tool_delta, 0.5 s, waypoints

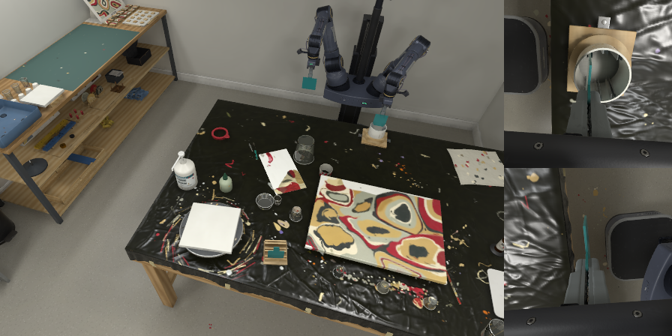R 362 1174 1872, 0 100 0, 27 0 96, 2. L 765 1250 1590, 0 100 0, -29 0 -96, 2. Base. Camera 1441, 0 74 68, 100 1 0

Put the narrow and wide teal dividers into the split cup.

R500500500500500500498 L499500548500500500498 B500500500
